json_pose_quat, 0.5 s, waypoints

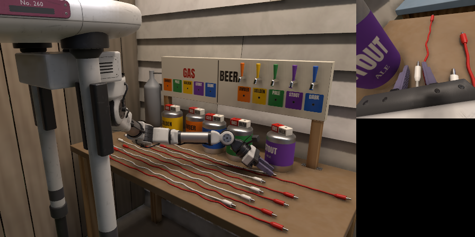R 804 -305 21, 31 -77 -56, -93 -37 0, 33. Base. Camera -216 -724 539, 71 65 -27, 67 -74 -1
{"arm": {"position": [0.804, -0.305, 0.021], "rotation": [0.262, 0.731, -0.496, 0.390], "gripper": 0.033}, "base": [0.000, 0.000, 0.000]}

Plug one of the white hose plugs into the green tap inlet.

{"arm": {"position": [0.785, -0.267, 0.025], "rotation": [0.261, 0.731, -0.498, 0.386]}}
